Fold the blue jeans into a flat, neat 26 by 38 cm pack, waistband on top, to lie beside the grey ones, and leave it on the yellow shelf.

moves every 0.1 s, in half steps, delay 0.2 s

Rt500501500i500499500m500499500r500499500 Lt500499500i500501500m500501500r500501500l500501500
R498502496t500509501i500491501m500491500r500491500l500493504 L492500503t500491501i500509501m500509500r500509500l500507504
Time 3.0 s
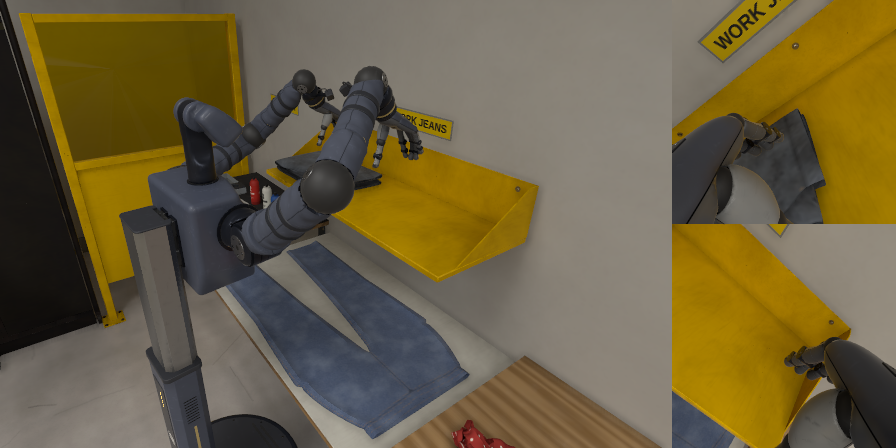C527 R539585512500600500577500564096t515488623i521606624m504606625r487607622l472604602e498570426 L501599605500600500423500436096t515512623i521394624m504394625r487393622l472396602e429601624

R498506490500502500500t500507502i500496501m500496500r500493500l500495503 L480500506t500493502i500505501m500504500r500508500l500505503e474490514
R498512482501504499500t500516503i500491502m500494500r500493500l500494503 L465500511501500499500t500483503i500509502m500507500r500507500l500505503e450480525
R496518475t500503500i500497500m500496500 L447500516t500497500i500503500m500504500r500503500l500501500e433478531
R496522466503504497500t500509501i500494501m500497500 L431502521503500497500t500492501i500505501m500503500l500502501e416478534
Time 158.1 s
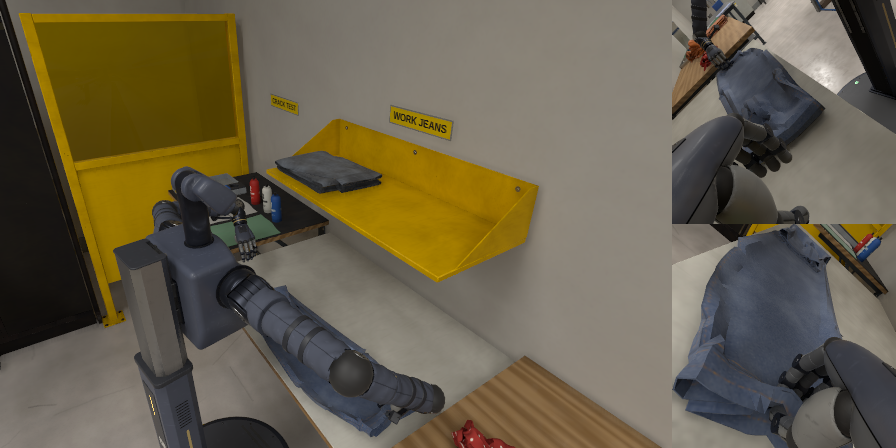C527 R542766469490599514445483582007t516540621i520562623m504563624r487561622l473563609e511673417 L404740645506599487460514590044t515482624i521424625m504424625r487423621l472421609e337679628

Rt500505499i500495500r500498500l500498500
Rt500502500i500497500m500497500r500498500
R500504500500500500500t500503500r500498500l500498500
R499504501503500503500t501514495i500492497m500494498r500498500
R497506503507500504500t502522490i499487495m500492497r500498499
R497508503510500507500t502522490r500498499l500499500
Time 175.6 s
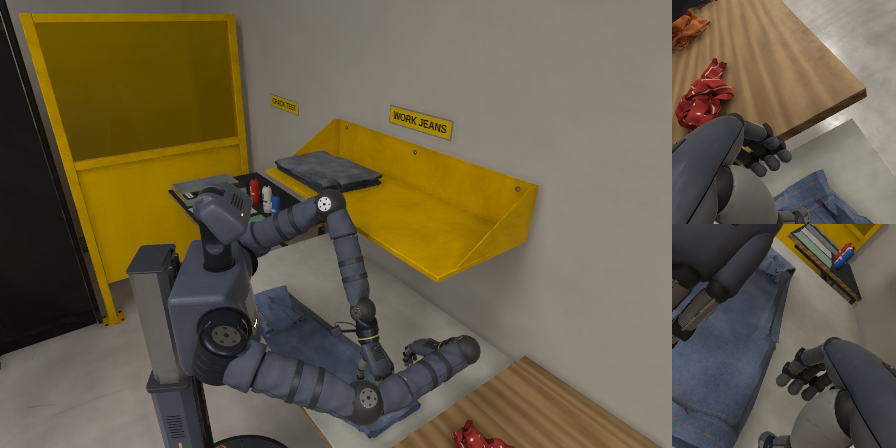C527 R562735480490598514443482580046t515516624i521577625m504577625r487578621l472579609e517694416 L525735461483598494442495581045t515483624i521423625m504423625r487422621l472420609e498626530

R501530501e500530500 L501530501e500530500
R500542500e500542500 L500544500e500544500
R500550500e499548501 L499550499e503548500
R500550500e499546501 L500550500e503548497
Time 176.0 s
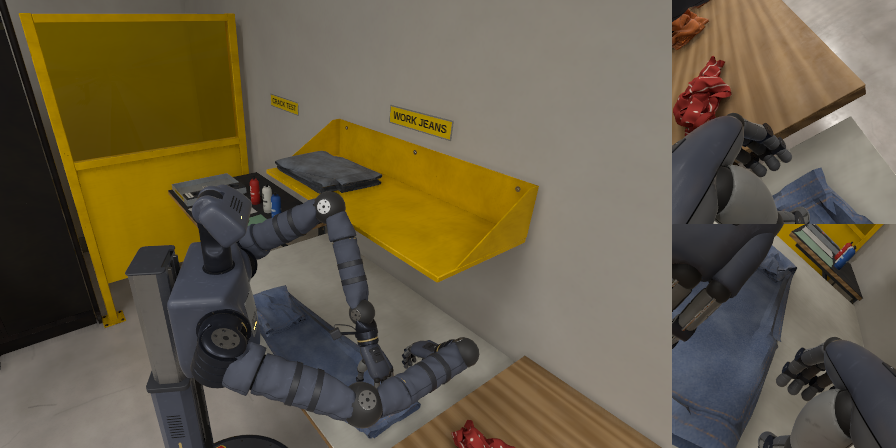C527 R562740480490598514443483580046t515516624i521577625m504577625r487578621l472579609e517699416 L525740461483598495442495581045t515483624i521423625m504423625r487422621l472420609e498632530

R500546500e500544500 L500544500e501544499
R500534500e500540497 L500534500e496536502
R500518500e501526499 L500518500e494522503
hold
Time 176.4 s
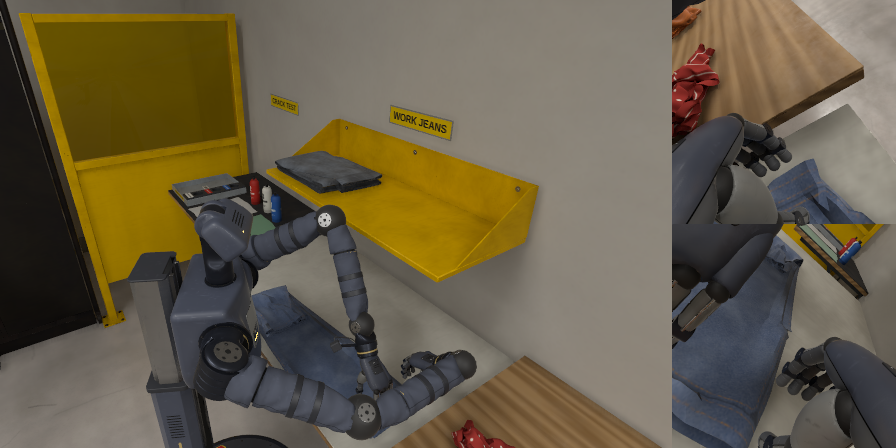C527 R562750480490598514443483580046t515516624i521577625m504577625r487578621l472579609e517709416 L525750461483598494442495581045t515483624i521423625m504423625r487422621l472420609e498642530

hold
hold
hold
R499506499t500502500i500498500m500498500r500499500l500499500 L500506497t500499500i500501500m500501500r500501500l500502500
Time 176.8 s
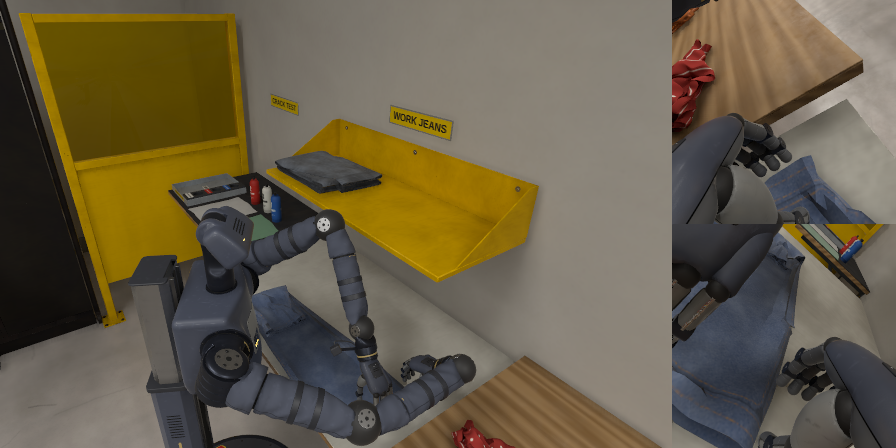C527 R562751480490598514443483580046t515516624i521577625m504577625r487578621l472579609e517710416 L525751461483598494442495581045t515483624i521423625m504423625r487422621l472420609e498642530

R497512497499500499500t500503500m500499500r500497500l500497500 L501514493t500497500m500501500r500502500
R497520494t501510499i500495500m500497500 L504522490503500500500t500492499i499503500
R497526494499502499500t500502500i500498500m500499500 L505526488504502498500t500499500i499500500
R497530494497502497500t500508499i500495499m500497499 L507528487t500495500i500503500m500502500
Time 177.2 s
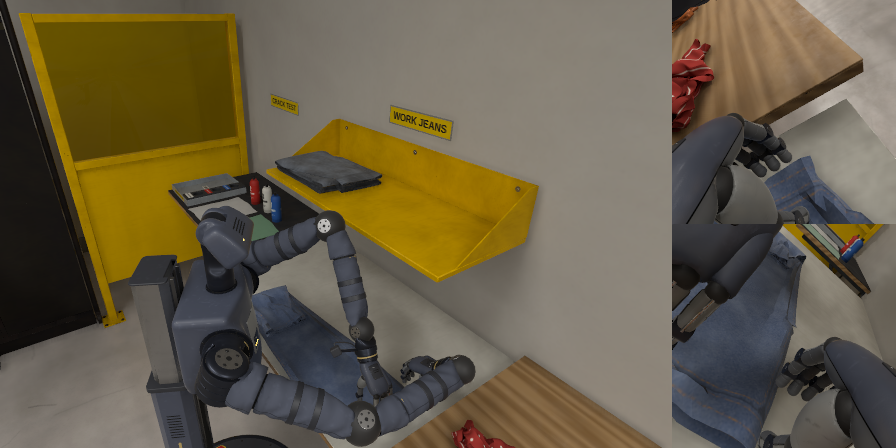C527 R562752480490599514443483580043t515518624i521576625m504576625r487577621l472578609e517711416 L526753460483598494442495581044t515482624i521423625m504424625r487423621l472422609e499644529

R494530495t499497501i500501500m500499500 L505528486503502497500t500503501i500500501m500501501
R494528495496500499500 L505528486m500501500
R495528493496502499500m500501501 L505528486503500500500i500499500
R497528494497502497500t500498500 L507528487504500498500t500502500
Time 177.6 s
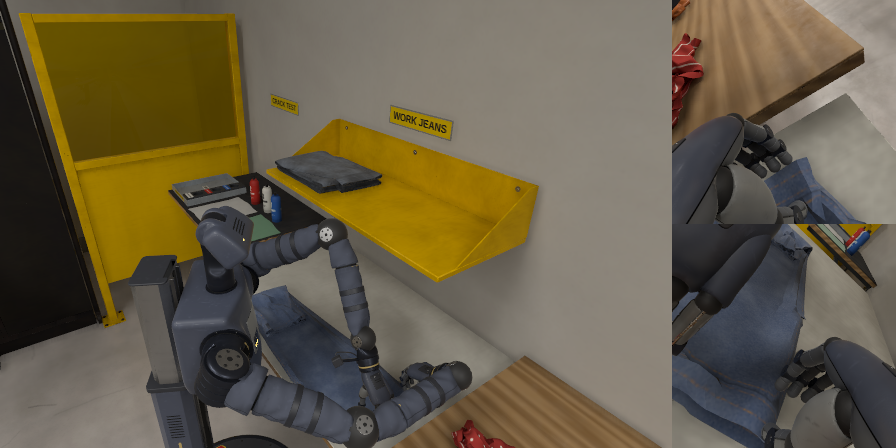C527 R561758479492599512443485581034t515524624i521572625m504573625r487575621l472577609e516714414 L527759457484599497443493582038t515478624i521425625m504425625r487424621l472422609e500648524

R497528494 L505528488
R496522496499500499500 L504522490501502499500
R497516497 L504516493
R499508499499500499500 L501508496
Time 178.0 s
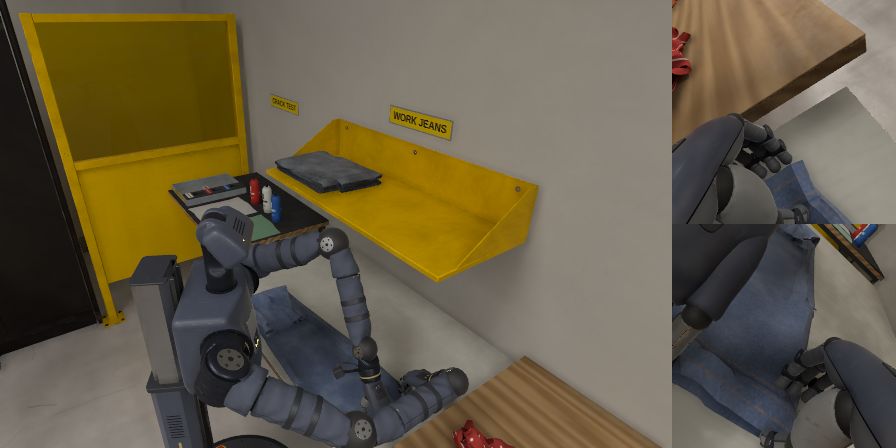C527 R560765477493599510444488582040t515520625i521574625m504574626r487575621l472577609e514717413 L528765454485599500443492582042t515482624i521425625m504425625r487424621l472422609e501654518

Lm500499501
Rm500500499 Lt500498500
L500504500501500501500m500498501
hold
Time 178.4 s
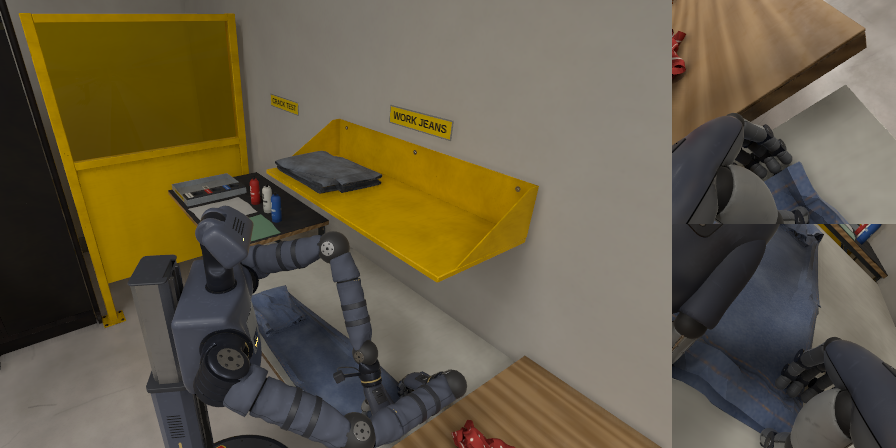C527 R560766477494599509444489582040t515520625i521574625m504574626r488575621l472577609e514717413 L529766454485599500444492582042t515483624i521425625m504426624r487424621l472422609e501654518

Lm500497501
Rt501504500i500496500m500497501r500496500l500497500 Lt500494500i500504500m500502501r500504500l500505500
R499506501t501505500i500495500m500496501l500496500 L497504503i500505500m500503501r500505500
R497506503i500495500m500496500r500495500l500496500 L496504504t500494500i500505500m500504501r500505500l500505500
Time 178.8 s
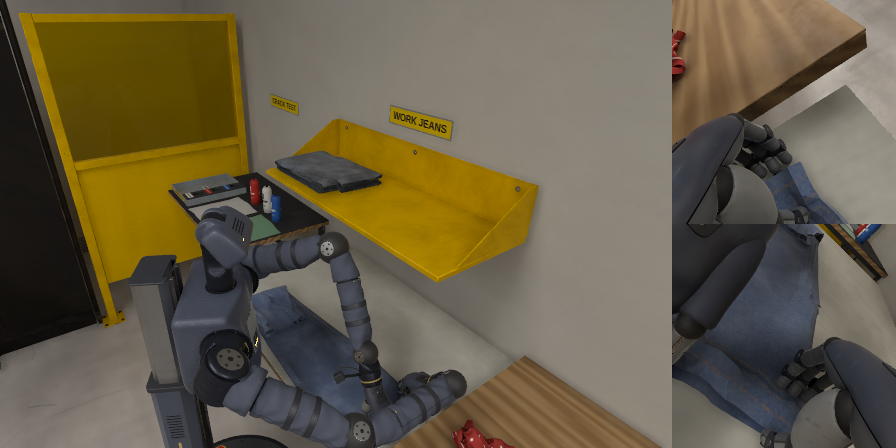C527 R560766477494599509444489582040t514520624i521574625m504575625r487575621l472576609e514717413 L529766454485599500444491582042t515483625i521425625m504427625r487424621l472422609e501654517

R496506504500500503500t500505500i500494500m500495500r500496500l500495500 L495506506501500501500t500494499i500505500m500504500r500505500l500505500
R497506503t500505500i500494500m500495500r500496500l500495500 L496506507t500494499i500505500m500505500r500505500l500505500
R497506503503500503500t500505500i500494500m500495500r500496500l500495500 L496506507503500503500t500494500i500505500r500505500l500505500
R497506503503500503500t500506500i500493500m500495500r500496500l500495500 L496504507i500505500m500504500r500505500l500505500
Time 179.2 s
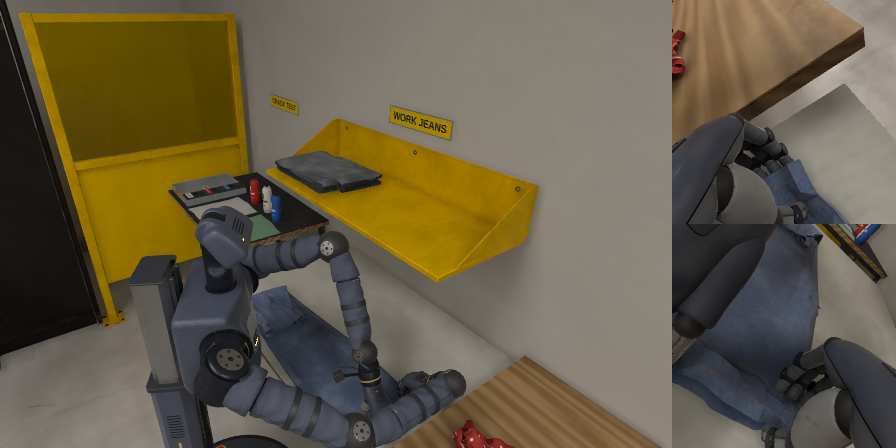C527 R559766478493599510444488582029t515525625i521568626m504569625r488568621l472570609e514717413 L528766454485599501444491582030t515477624i521432625m504431625r487432621l472431609e501654517

R497508503503500503500t500506500i500493500m500495500r500496500l500494500 L495504506503500503500t500495500i500505500m500504500r500505500l500505500
R496508504504500504500t500507499i500492499m500494499r500496500l500494500 L493506507504500504500t500493499i500505500m500504500r500505500l501505500
R496510504506500505500t500508499i500491499m500494499r500496500l500494500 L495506509504500504500t500493500i500506500m500504501r500505500l501505500
R496510504506500505500t500506499i500491499m500494500r500496500l501494500 L496504507504500504500t500494500i500506500m500504501r500505500l500505500
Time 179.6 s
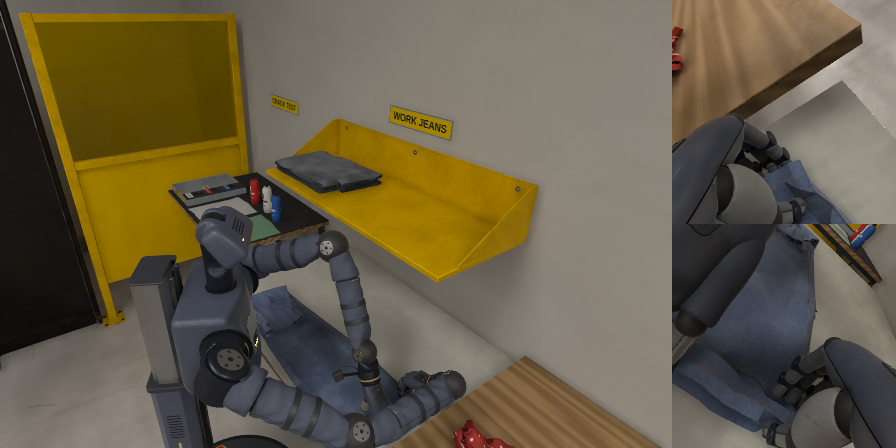C527 R559766479492599512444485582023t515527625i521564626m504565626r488564621l472564610e514718414 L527766455484599502444489582023t515474625i521437626m504435625r487437622l472436609e501653517

R497510506506500505500t500503499i500492499m500495500r500496500l501494500 L496506507504500504500t500494500i500506500m500504501r500506500l500505500
R497510506507500507500i500491499m500494500r500495500l500494500 L495506509506500505500t500492500i500507500m500505500r500506500l500505500
R496512504510500507500i500491498m500494499r500495500l500494500 Lt500492499i500507499m500505500r500507499l500505500
R496512504510500507500i500491498m500493499r500495500l500494500 Lt500491499i500508499m500506500r500507499l500505500
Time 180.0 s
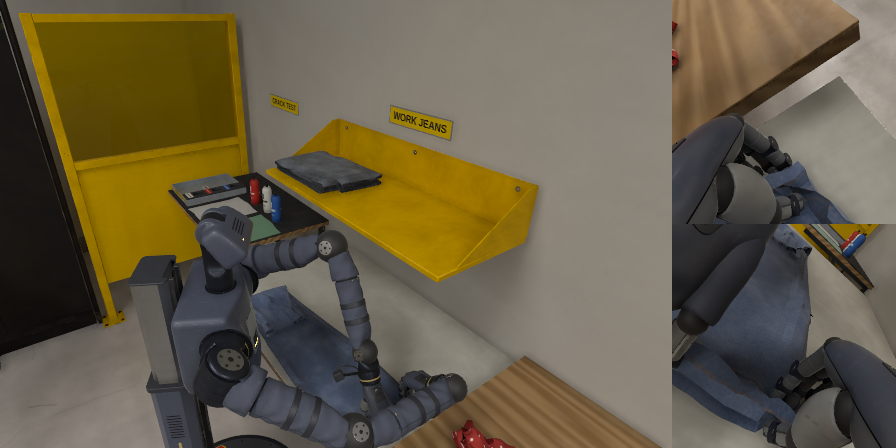C527 R558766480488598518445479581016t515527625i521557627m504559626r488558621l472555610e514719415 L527766456482598506444485582012t515469626i521444626m504440626r487443622l472443609e500652516

Rt500503500i500492498m500493499r500495500 Lt500496498i500507498m500506499r500507499l500505500
Ri499498499m500494499r500495500 Lt500496499m500506500r501506499l500505500
Rm500494499r500495500 Lm500507499r501505499
R497514503m500493499r500495500 Lm500507499
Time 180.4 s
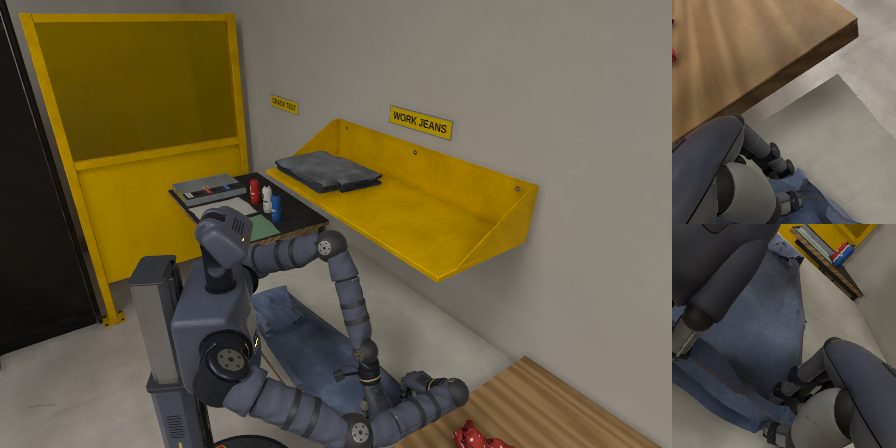C527 R558765480486597522446474580010t515527625i522552626m504553626r487551622l472549610e514719415 L526766457481598506444484581006t514469626i521451625m504444626r487449622l472449609e500652516

Rt501511498i500494498m501497498 Lm500505499
Rt502523493i499488495m501494496 Lt502482495i499505498m500505497
Rt503534488i498483492m501491495 Lt503470490i499510496m500507496
Rt503532487i498482492 Lt504463484i498515493m501510494
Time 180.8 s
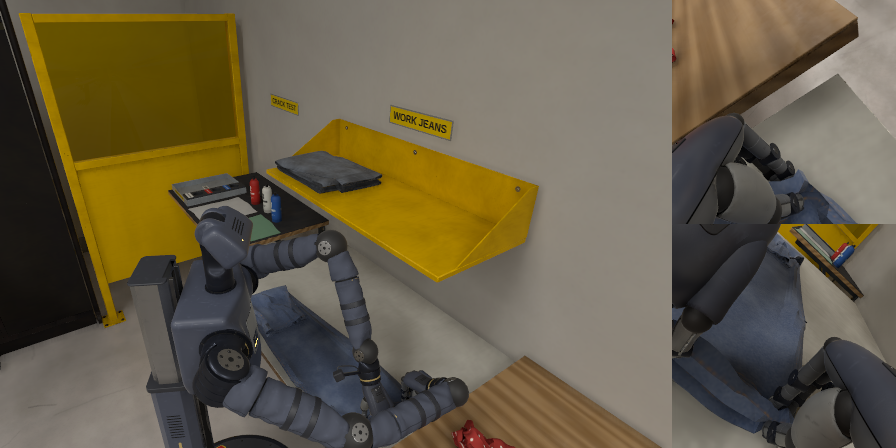C527 R558766480486597522446474580005t516530624i521549625m504552626r487547622l472549610e513719415 L526766457481598506444484582004t515469626i521452625m504447627r487451622l473451609e500652516

hold
L499506501
Rt503530487m502490495
hold
R500510503
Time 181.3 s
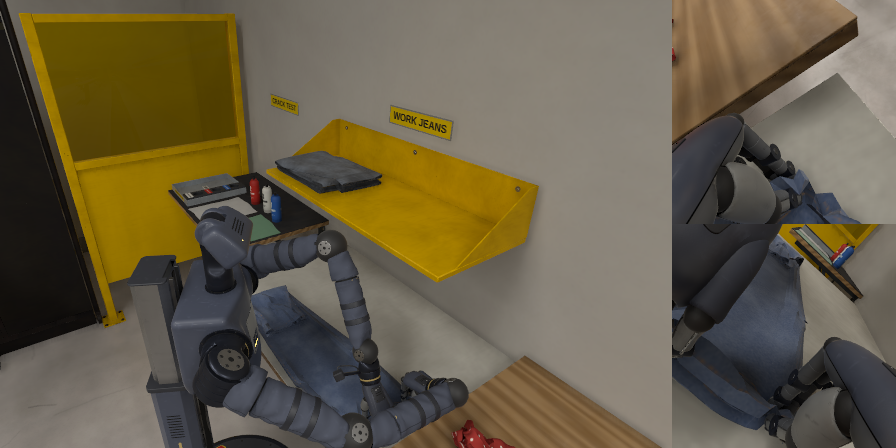C527 R557766480486596522446473580003t516533624i521550625m503551626r487547622l472549610e513720415 L526766457481598507444484581001t515465625i522451625m505446626r487451622l473451609e500652516

R499504504 L496498504499500499500
R497494506 L495488506496500499500
R496480507497500500500 L492476509494500500500
R495466512496500499500 L489464512493500499500
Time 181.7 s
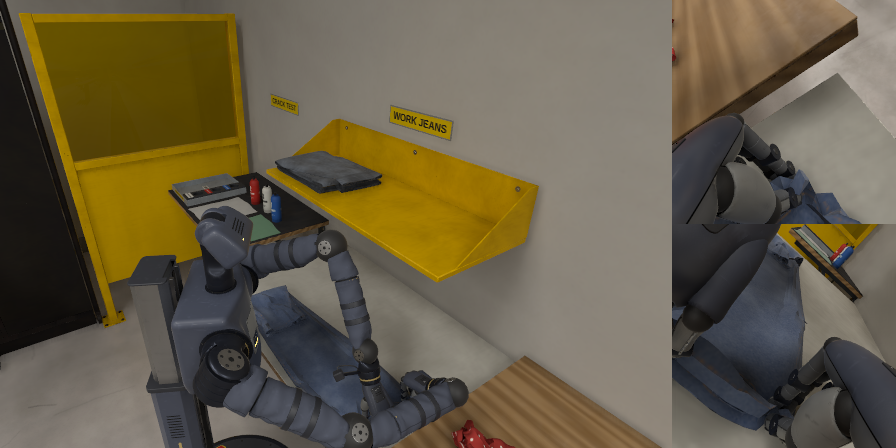C527 R557766481485596522446473580003t516533624i521550625m505552626r487547622l472549610e513720415 L526766457482598506444484582001t515465625i522451625m505446626r487451622l473451609e500652516

R491452516497500497500 L484454515490500496500t504470487i498515493m500510495
R487444518498500496500 L481448518487500496500t502478492i498510496m499507497
R485444519497500494500 L480446522487498496500t502482494i499508497m499506497
R484446520497500494500 L480446525486500495500
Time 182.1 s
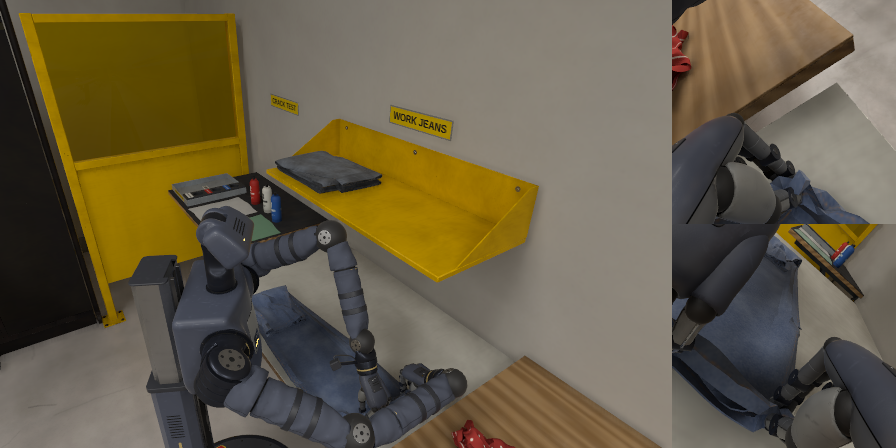C527 R556757483487597520445476580003t516533624i521550625m505552626r487547622l472549610e514717413 L524757460484599499444491582001t514465625i520450625m505447626r487451622l472451609e498644526

R482446522498500493500 L478448526486500495500
R481446523498502493500e507480490 L477450528487500496500i500509497m501507497
R478448526498502493500 L477452528491500498500
R477450528498500493500 L474452528493500499500t503480494
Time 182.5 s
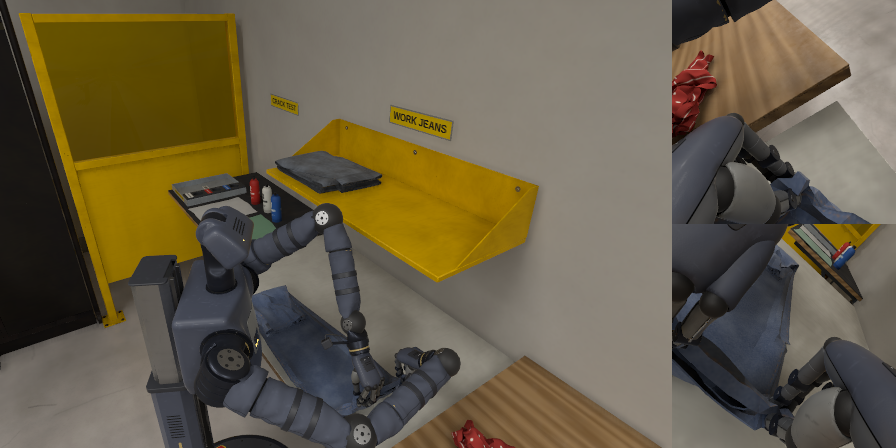C527 R553747487491598518445480581003t516533624i521550625m505552626r487547622l472549610e515715411 L520747464487599490444501583002t514465625i520450625m503446626r488451622l472451609e496639536

R476452529500500494500 L473454529493500499500t503481494
R476454532500500494500 L473456532493500499500t503478492i499510496m500507496
R474456534500500494500 L472458534493500499500t503475491i499511495m500508496
R473456535500500494500 L470458535493500499500t504472489i498513494m501509495
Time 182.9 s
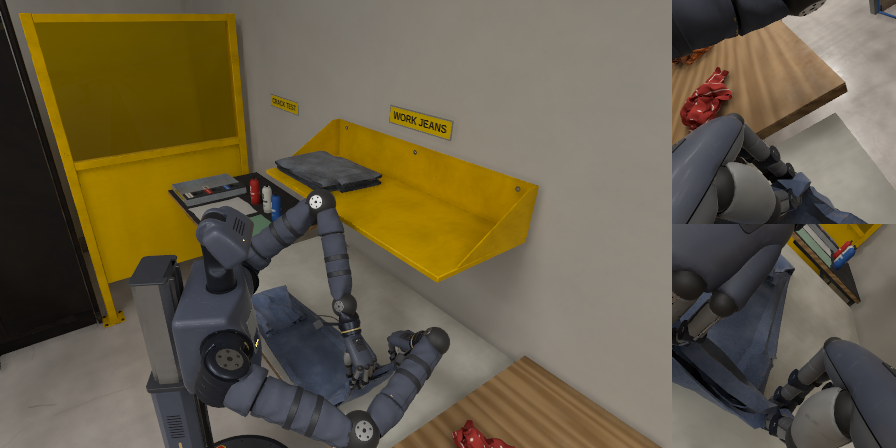C527 R547735493496599517444484582003t516533624i521550625m505552626r487547622l472549610e516711411 L515736471490598483444508582002t514466625i521451625m504447627r488451622l472451609e489631552

R473458535500502494500 L469460537493500499500t504469487i497514494m501510495
R473460535498502493500t503530487 L470462535494500497500t505466485i496513494m501510495
R473466532500500494500 L473470532496500499500t505464484
R478472526501500496500 L477476528497502500500i496514493
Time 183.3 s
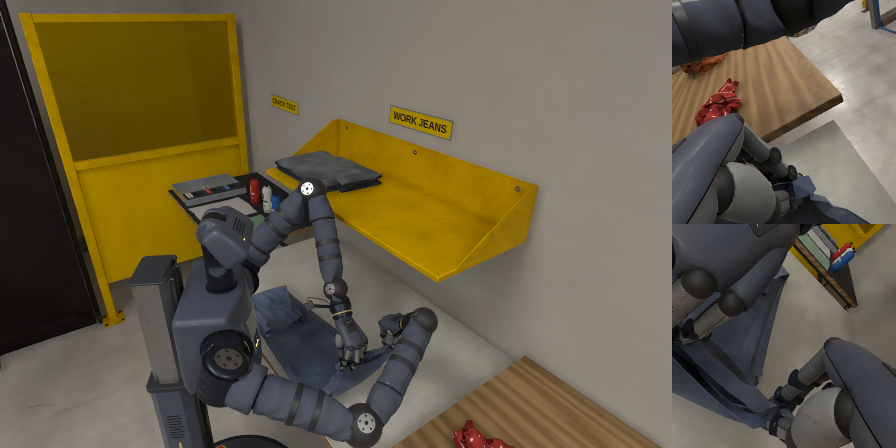C527 R542726501501599516444487582003t516533624i521550625m505552626r487547622l472549610e518707414 L509726478491597478444514582000t514466625i524454624m504448626r488451622l472451609e481627565

R485480519500500497500 L482482519497502500500i498516492
R491488516 L488488513497500500500
R495494509 L493494507
Re501494499
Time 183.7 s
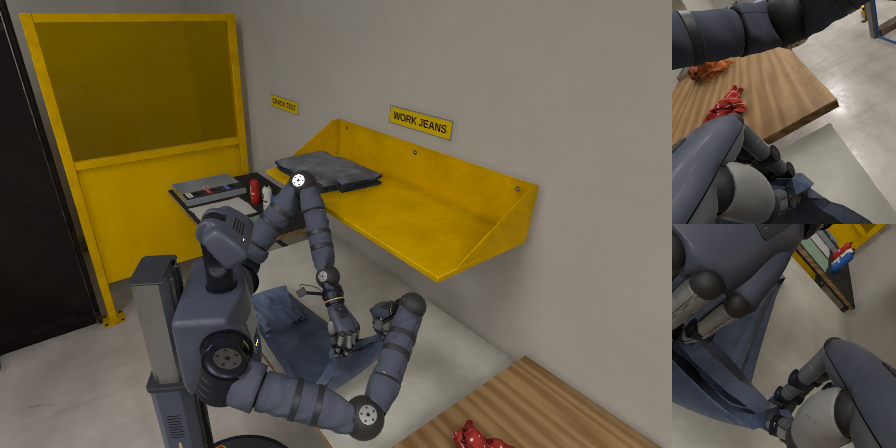C527 R537721506504599515444489582003t516533624i521550625m505552626r487547622l472549610e519705417 L504721484492597475445517582000t512464625i521451625m503448626r488451622l472451609e475627572

Li498517492
hold
hold
hold
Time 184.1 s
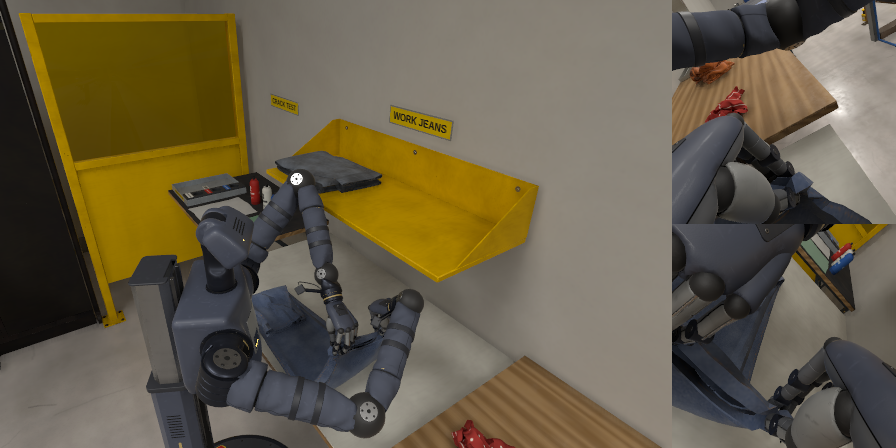C527 R537720507504599515444489582003t516533624i521550625m505552626r487547622l472549610e519704416 L504721484492596475445517582000t512464625i521451625m503448626r488451622l472451609e475627573

Lm501511495
hold
R503500497 Lm502511495 B500500501
L500502497 B500500503
R504500496499502499500 L498502496 B500500505
